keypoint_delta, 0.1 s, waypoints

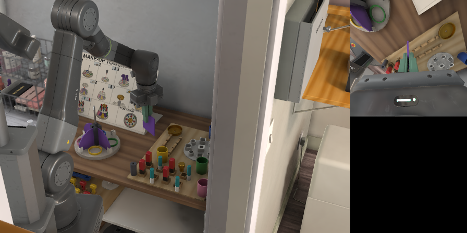R -88 979 1491, 0 100 0, 79 0 61, 3. Base. Camera 1126, 1 55 84, 100 -1 0

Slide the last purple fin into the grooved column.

R484492507502499505498500494 B500500500
